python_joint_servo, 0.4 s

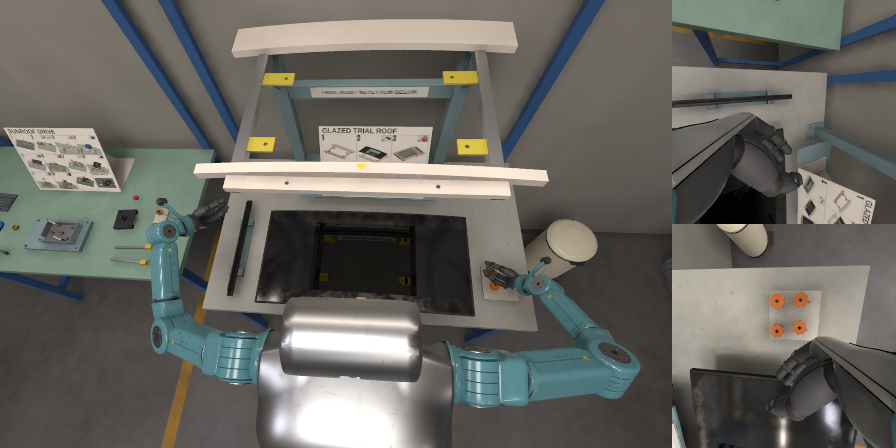R joints 19 78 -56 86 -60 30 -73, 405 -437 171, 65 68 -34, -20 -27 -94, 29, tips 15 25 125, 21 69 125, 4 69 126. L joints 11 56 14 86 -95 70 -64, 509 479 381, 73 -68 -11, -11 -28 95, 29, tips 15 -25 125, 21 -69 125, 4 -69 125. Torso joints 467. Base. Camera -4 -25 1336, 43 11 -90, 8 -99 -8
right.servo_j([0.333, 1.370, -0.977, 1.505, -1.048, 0.523, -1.270])
right.gripper.move(0.029)
right.move_thumb(0.015, 0.025, 0.125)
right.move_index(0.021, 0.069, 0.125)
right.move_middle(0.004, 0.069, 0.126)
left.servo_j([0.185, 0.982, 0.238, 1.498, -1.659, 1.226, -1.118])
left.gripper.move(0.029)
left.move_thumb(0.015, -0.025, 0.125)
left.move_index(0.021, -0.069, 0.125)
left.move_middle(0.004, -0.069, 0.125)
torso.move(0.467)
base.move(0.000, 0.000, 0.000)

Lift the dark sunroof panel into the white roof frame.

right.servo_j([0.351, 1.340, -0.978, 1.463, -1.052, 0.576, -1.262])
left.servo_j([0.050, 0.921, 0.200, 1.486, -1.707, 1.202, -1.125])
left.move_index(0.021, -0.068, 0.126)
